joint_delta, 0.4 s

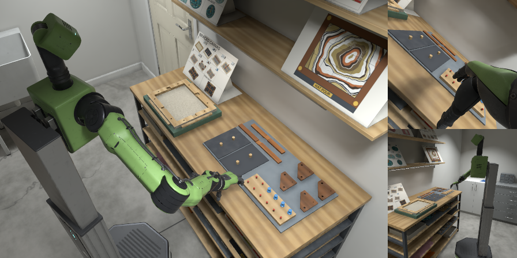R joints -45 75 104 -20 78, 362 -466 123, 11 -4 -99, 99 -11 12, 96, tips 15 -12 123, 21 106 124, 4 106 125, -13 107 122. Torso joints 899. Base. Camera -316 -947 1294, 52 50 -70, 65 -76 -6

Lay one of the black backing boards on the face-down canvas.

R723204556254246500 B500500500
